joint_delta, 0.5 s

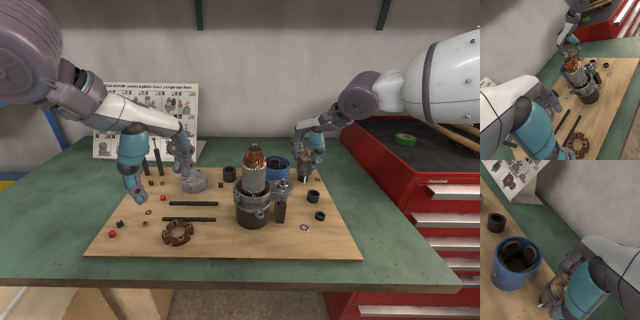R joints -22 137 47 99 94 -36 29, 834 -192 93, 0 -1 -100, 90 43 0, 45, tips 21 23 153, 30 88 155, 6 89 154. L joints 125 63 -65 135 83 -79 42, 567 149 205, 0 0 -100, -85 52 0, 74, tips 21 -11 153, 30 -105 155, 5 -105 154. Torso joints 324. Base. Camera 257 2 436, 86 2 -52, 2 -100 0

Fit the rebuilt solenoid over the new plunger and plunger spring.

R511499505500514487491483t502525495i500484496m500491498 L500501501501501500500499t500499500i500499500 B500500500
